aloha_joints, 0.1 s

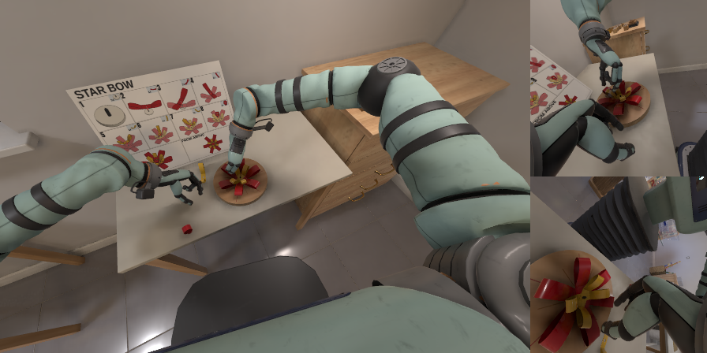R joints 95 37 -97 81 -63 68 37, 477 -4 94, 26 30 -92, -92 36 -15, 18, tips 12 18 105, 13 60 106, 5 36 62. L joints 45 60 -45 121 98 -71 47, 388 112 96, -38 -22 -90, -73 67 14, 14, tips 12 -21 105, 13 -58 105, 5 -37 62. Torso joints 242. Base. Camera 133 -17 553, 51 -15 -84, -23 -97 3
[0.781, 1.040, -0.781, 2.114, 1.709, -1.241, 0.820, 0.17, 0.012, -0.021, 0.105, 0.013, -0.058, 0.105, 0.005, -0.037, 0.062, 1.662, 0.647, -1.688, 1.407, -1.094, 1.188, 0.637, 0.22, 0.012, 0.018, 0.105, 0.013, 0.060, 0.106, 0.005, 0.036, 0.062, 0.242, 0.000, 0.000, 0.000]

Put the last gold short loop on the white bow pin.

[0.725, 1.089, -0.744, 2.162, 1.765, -1.225, 0.628, 0.18, 0.013, -0.020, 0.105, 0.013, -0.058, 0.105, 0.005, -0.037, 0.061, 1.761, 0.559, -1.756, 1.453, -1.176, 1.111, 0.796, 0.22, 0.013, 0.018, 0.105, 0.012, 0.061, 0.106, 0.005, 0.037, 0.062, 0.241, 0.000, 0.000, 0.000]
